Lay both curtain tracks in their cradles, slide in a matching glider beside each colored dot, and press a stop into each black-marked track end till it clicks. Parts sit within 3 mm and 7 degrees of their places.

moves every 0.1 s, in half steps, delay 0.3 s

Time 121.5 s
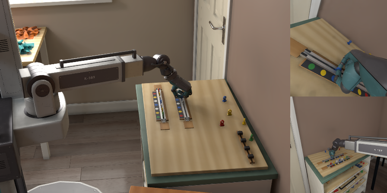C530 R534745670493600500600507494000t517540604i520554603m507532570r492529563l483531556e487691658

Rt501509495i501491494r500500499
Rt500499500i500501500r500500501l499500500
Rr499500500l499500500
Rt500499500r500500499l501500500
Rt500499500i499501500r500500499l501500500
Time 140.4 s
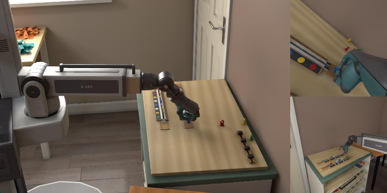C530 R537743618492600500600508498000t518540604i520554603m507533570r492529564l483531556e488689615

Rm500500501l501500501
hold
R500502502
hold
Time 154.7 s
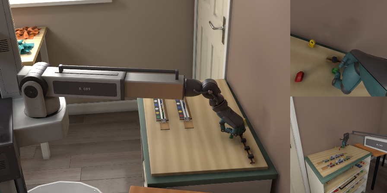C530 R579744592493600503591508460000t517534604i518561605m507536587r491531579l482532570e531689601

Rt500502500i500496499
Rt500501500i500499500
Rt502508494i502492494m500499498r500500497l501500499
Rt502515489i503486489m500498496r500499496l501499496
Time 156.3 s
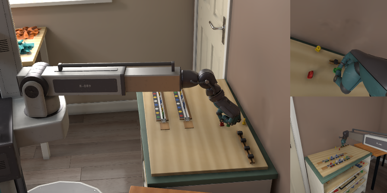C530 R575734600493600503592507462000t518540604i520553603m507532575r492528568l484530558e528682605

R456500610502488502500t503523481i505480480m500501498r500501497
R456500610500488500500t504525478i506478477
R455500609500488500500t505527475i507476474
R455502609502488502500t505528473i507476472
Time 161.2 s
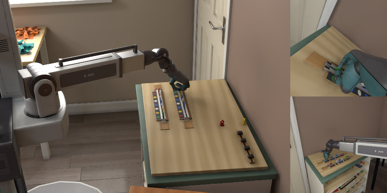C530 R533745688492600500600508496000t518540604i520553603m507532570r492529563l483531556e487691673

Rt500499500i500500499r500499500l500499500
Ri500501500r499500500l501500500
Rt500499500r500501500l501500500
Rt500499500i500501501r500501500
Rt500499500i500501501
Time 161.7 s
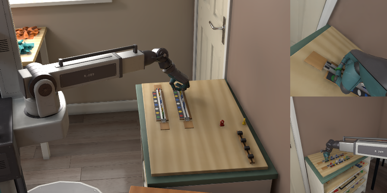C530 R533745688492600500600508496000t518539604i520554603m507532570r492528564l483531556e487691673

Rt500495501i499505501m500500501l500500501
Rt500493501i498509501m500502505r500500505l500499505
Ri499507501m500502508r499501510l500500507
Rt500498499m499502512l500501511
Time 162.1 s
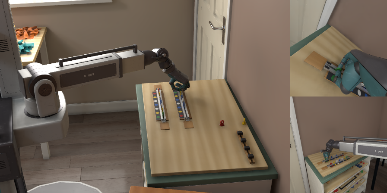C530 R533745688492600500600508496000t517538604i520555604m507533570r492529564l483531555e487691673

Rt500501499m500501507r500501505
Rm500501504r500501503l500501506
R502494498i500499500m500501503r500501503l499501504
R502484498l500501502
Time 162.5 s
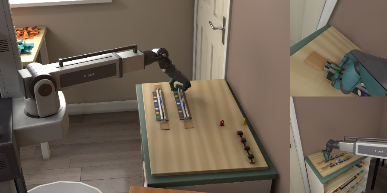C530 R533745688492600500600508496002t518532604i518563605m506534580r491530574l483531565e487691673

R504474498m500501503r500501501l500501502
R507468493498496500500m500501503l500501502
R518468482496490499500t500497500i499504500
R532472468492480499500t500493501i499507500
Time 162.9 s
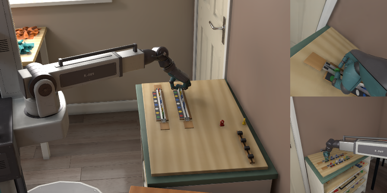C530 R533742688493600500600507496001t517533604i518563605m507535584r491531578l482532569e487689673

R547480454488470498500t500493501
R555488443483462496500t500496500
R560494436481460494500
R562496434483460492500
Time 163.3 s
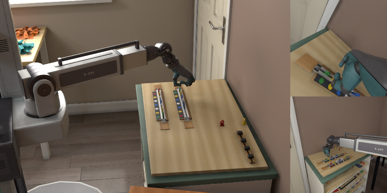C530 R538736683493600494600507507009t517528604i518567605m507536586r491532578l482532570e491684670

R562500434483458492500
R560502434483458490500
R560500434484458488500
R560500434486458488500
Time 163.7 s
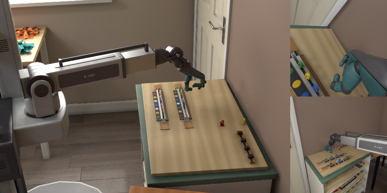C530 R552734668502598480593506536012t517526604i517569605m507536586r491532578l482532570e501682658

R560502432486460486500
R560502432486460486500
R560500432488458485500
R558502432490458483500
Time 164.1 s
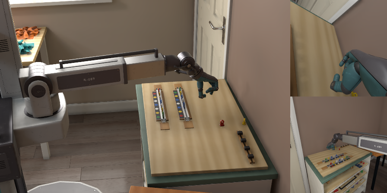C530 R566734654518594473577504564012t517526604i517569605m507536586r491532578l482532570e512684644

R558504432492458483500
R560504430492458483500
R560504430494460481500
R560508430494460481500
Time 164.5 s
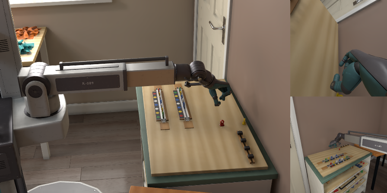C530 R579735639538589474553502585012t517526604i517569605m507536586r491532578l482532570e522686627

R554510437496462482500
R548510446498468486500
R537506457498476488500
R523504473499484492500
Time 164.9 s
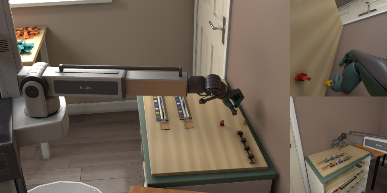C530 R593736624556581485525501597012t517526604i517569605m507536586r491532578l482532570e535690608

R512502486499492496500
hold
hold
hold
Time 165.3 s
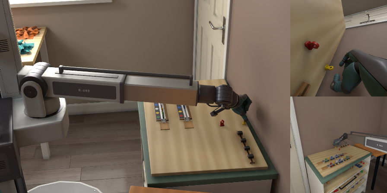C530 R600737616564577495509500600012t517526604i517569605m507536586r491532578l482532570e544693595

R500500500
hold
R498500502
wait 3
R500504500500506500500
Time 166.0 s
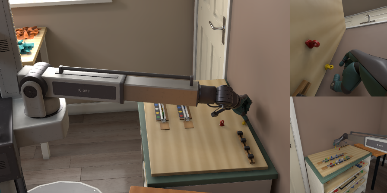C530 R600737616564577495508500600012t517526604i517569605m507536586r491532578l482532570e544694594

R500506502500512500500
R501508504500520500500
R501514506500526500500
R499520506500524500500
R499524504500518500500t500502500i500498500
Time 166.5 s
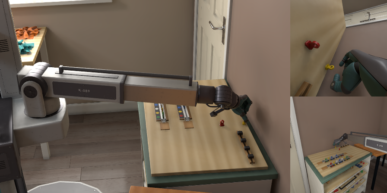C530 R600738616564577492513500599012t517526604i517569605m507536586r491532578l482532570e543694595

R500524502500510500500t500505500i500495500
R502520500
R500512500i501495499
Rt500502500
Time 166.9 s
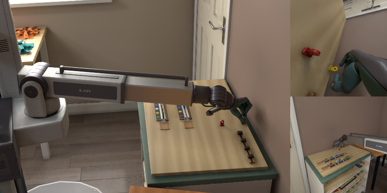C530 R600742617561577481530500595011t517526604i517569605m507536586r491532578l482532570e539698601

hold
Rt500499499i500498499
Rt501507496i502491495m500499498r500499497l501499498
Rt502514493i503485491m500498496r500499496l501499496
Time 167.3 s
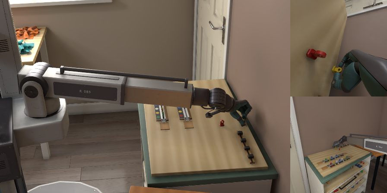C530 R600745617561577480531500595004t517531604i518563605m507536586r491532578l482532570e539700602

Rm500498496r500499496l502499496
Rt501510496i501491496m500498496r500499496l502500496
Rt501506498i501495498m500498496r500499496l502500496
R496502499t500503499i500497500m500499496r500499496l501499496
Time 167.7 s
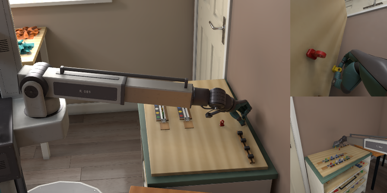C530 R600744617561577480531500595000t518534602i519558602m507535584r492531576l482532568e539700602

R490502497t500501499m500499496r500499496l501499496
R479504495t500499500i501497499m500499496r500499496
R473504491r500499496l500501499
R475502493t500499500m500501499r500500498l500501502
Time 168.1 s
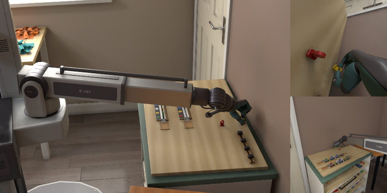C530 R599744617561577480531500595000t518535603i519560604m507533579r492530572l484531563e539700602

R483502496i500498499m500501502r500501500l500501504
Rt500499499m500501504r500501502l500500505
Rm500501504r499501502
Ri500499500m500501504r499501502l500500504
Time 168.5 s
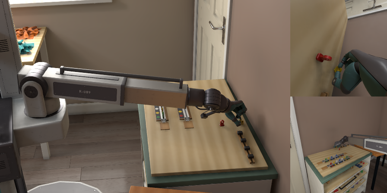C530 R594744615561577480531500595000t518534604i519560604m507532576r492529569l483531560e533700601

Rm500501503r500500502
R500500500r500500501
Ri500500499m500500499r500500499l500500499
Rr500500498
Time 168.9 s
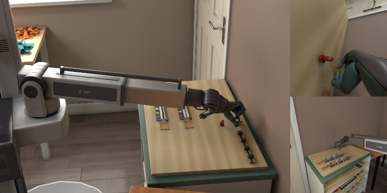C530 R593745615561577480531500595000t518532603i519560604m507534580r492530573l483531564e533700600

Rt500499500i500501500
Rt500498500
Rt500498500i500501500
Rt500496500i500503500
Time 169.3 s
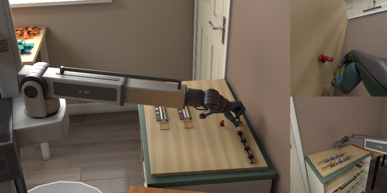C530 R593745615561577480531500595000t518532603i519561604m507534581r492530573l482531564e532700600

Rt499494500i499508501m500501503r500500502l500501502
Rr500501503
Rt500498501i499505501m499502505l500501502
R500498500t500500501r500501503l500501505
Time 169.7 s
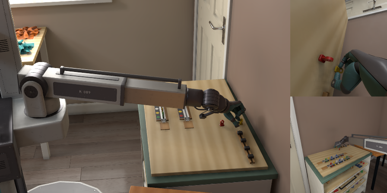C530 R593745615561577480531500595003t518530603i519562604m507534580r492530573l482531564e532700600

R500488500
R500476500m500500502l500501502
R502472500500504502500m500500501l500500502
R502472500501512504500t500502500i500498500
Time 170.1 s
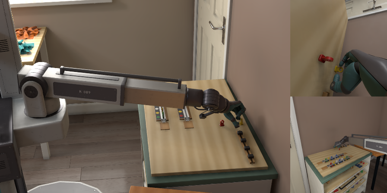C530 R593744615561577480531500595012t518525604i518569605m506536585r492531576l482532567e532700600

R500474502503528512500t500505500i500495500
R501480504506546519500
R502486502511560523500t500504500i500495499
R502490500517570524500
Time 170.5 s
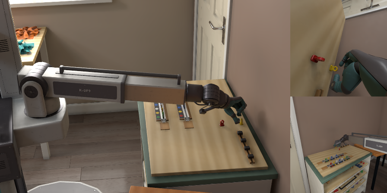C530 R593739615559578478535500594012t517526604i518569605m506536587r492532578l482532570e532695601

R502494500521576524500i500498499
R502496500523576521500t500502500
R501498496526576517500t500499499i500498499
R501500494528576513500t501506496i502491496m500499497r500499497l501500498
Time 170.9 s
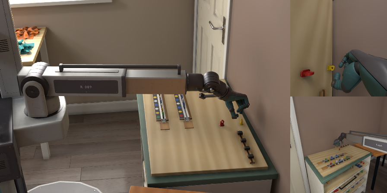C530 R592736615532588465571502570004t517531604i518563605m506536586r492532578l482532571e534688611

R499504494529576508500t500501500i500499500m500501500r499500500l500501500
R497508494531574504500i500503501m500501501l500500501
R497510494528566500500i499505502r500500501
R497512494524556499500m500500501
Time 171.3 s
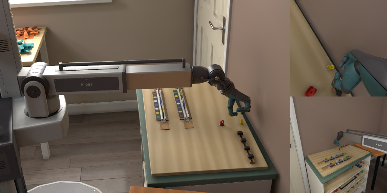C530 R591736614501597475598505520000t518533603i519560603m506536586r492531578l482532570e540684617

R498512496516538498500
R500508498510522499500
R500504500504512499500
hold
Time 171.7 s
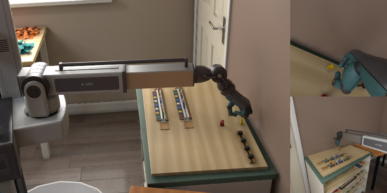C530 R590738614492600498596507471001t517533604i519562604m506537587r491531578l481532571e542685619

hold
hold
R502498500496492501500t500497500i499502501
R504494501490482503500
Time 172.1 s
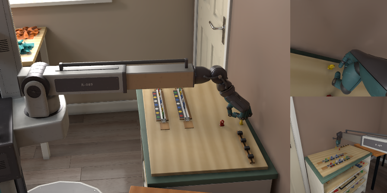C530 R590739614493600503592507461001t517533604i518563604m506537587r492531578l482532571e542686619

R507492505480470505500t500498500
R509490507470456504500i500501500
R507492507462444501500
R503496510455438498500
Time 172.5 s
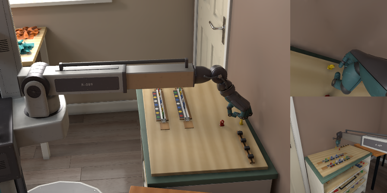C530 R590738614492600499594507467004t518531604i518564605m506537587r492531578l482532571e542685619

R505500509455434492500
R509502507456434487500
R511504505462442485500
R513504504470452484500
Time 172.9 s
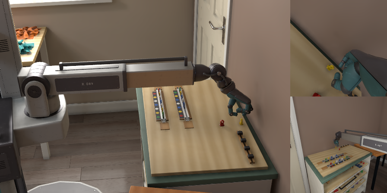C530 R592737614498595469600504505005t518531604i518565605m506537587r492531578l482532571e541685624

R508504501480466486500
R504502499489480491500
R502500500495490495500
hold
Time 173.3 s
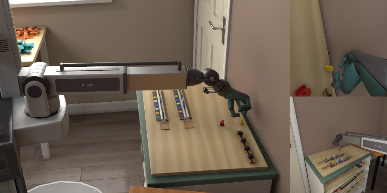C530 R595737615527581448588502547005t518531604i518565605m506537587r492531578l482532571e534691624

hold
R502506498500498502500
R504514498500496502500
R504524498500494500500
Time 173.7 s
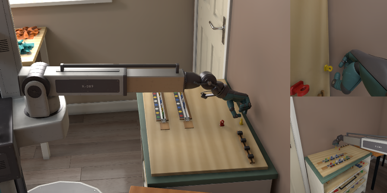C530 R596737615536577447583500556005t518531604i518565605m506537587r492531578l482532571e532693623

R504532498500494500500t500502500i500498500
R502528500t500505500i501495499
R502518500
R500510500i501495499
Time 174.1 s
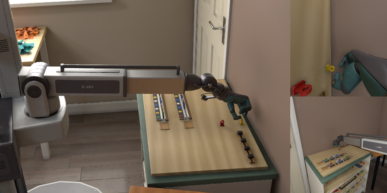C530 R597740615537577447581501558005t518531604i518565605m506537587r492531578l482532571e533696621

Rt500502500i500495499
Rt500502500i500495499
Rt500502500i501495499
Rt500503500i501496499
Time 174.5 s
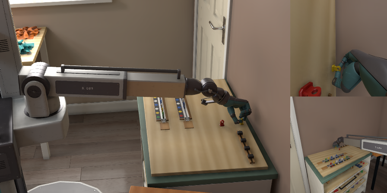C530 R597744614537577448580501559000t518535604i519559604m506536587r492531578l482532571e533700621

Rt500501499i500499499
Rt502512492i502489492m500499498r500499497l501500498
Rt504523482i505480482m500498496r500499496l502499496
Rt505528474i507477474m500498496r500499496
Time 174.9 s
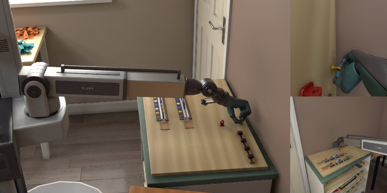C530 R597744614537577448580501559000t517537605i520554603m506536587r492531578l482532571e533700621

Rt505527475m500498496r500499496l502499496
Rt505528476i506478477m500498496r500499496l502499496
R500500500500504500500t505525481i506480481m500499496r500499496l501499496
R496500499500510500500t504521484i504483485m500499496r500499496l501499496
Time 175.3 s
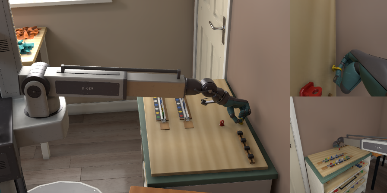C530 R597744614537577448580501559000t518539603i520552602m506535583r492530575l483531567e533700621

R492500497500520500500t503517487i503486488m500499496r500499496l501500496
R488500498500530502500t503514489i503488490m500499496r500499496l501500496
R485500496500534502500m500499496r500499496
R487500496500532500500t504518486i503485488m501499496r500499496l500501499
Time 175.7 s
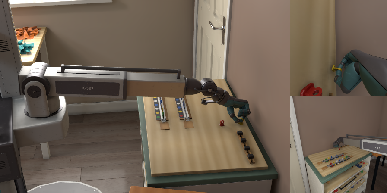C530 R596744614536577447583501556000t517540604i520552602m506533579r492529571l484530562e533700622

R490500497500524498500t505521483i504483486m500500496r500500496l500501499
R494500499500516500500t505523480i504482484m500500497
Rm500501498
Rt506524478i505482483m500501498
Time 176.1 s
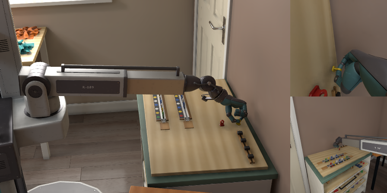C530 R593744613522577440593501536000t517540604i520552602m507532574r492528567l484530558e532699628

Rt506525477i505481483r499501498
Rt506525476
Rt505521483i504485488r500500498
Rt501508495i501494496r500499500
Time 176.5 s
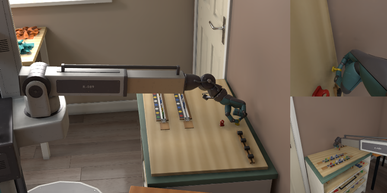C530 R592744613518577439596501529000t517540605i520551602m507533570r492528565l483530557e533699630

Rt500499500i500501500
hold
hold
Rt501499499i500502501
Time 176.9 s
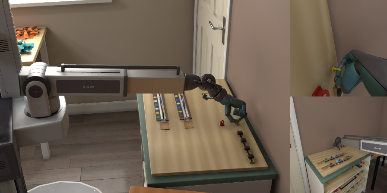C530 R592744613518577439596501529000t517539605i520551601m507533570r492528565l483531557e533699630

Rt500497499i499504502
Rt500493500i498510503m500500504r500500503l500500502
Rt500490500i497514503m500501511r500501505l499501508
Rt501494500i498509502m500500509r500501506l499500507
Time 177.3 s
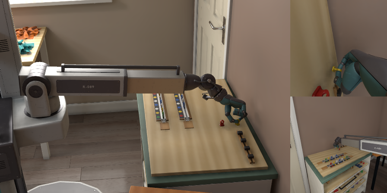C530 R592744613518577439596501529000t516537605i520552601m507533570r492528565l483530557e533699630

Rt501500499i499502501m500502508r499503507l499501509
Rt501503499i500499500m499503506l500501506
Rt500503499r499502505l500502505
Rt500502500i500499500
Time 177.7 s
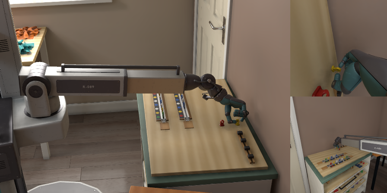C530 R592744613518577439596501529006t516528605i518565605m507533579r492528571l482531563e533699630

R500498500m500501503l500501502
R500490500
R500480500
R500476498
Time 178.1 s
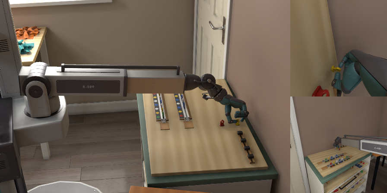C530 R592744613518577439596501529003t517532604i518564605m506536584r491531578l482532569e533699630

R502476498506500503500t500501500i500499500l501500501
R502480498519500508500t501502499i501497499
R501486496534500514500t500501500i500499500
R503490494549500520500l500500501
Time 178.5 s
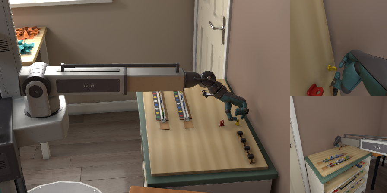C530 R592740613517578439596501529003t517532604i518564605m506536586r491531578l482532570e533696630

R505494493558498525500
R503500494555498523500
R503504494547500520500
R503506496534502516500
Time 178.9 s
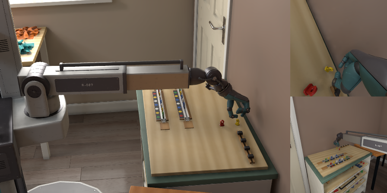C530 R592738613507593465595504530001t517533604i518562605m506536586r491531578l482532570e537688621

R502506498521502509500
R500504498511500505500
hold
hold
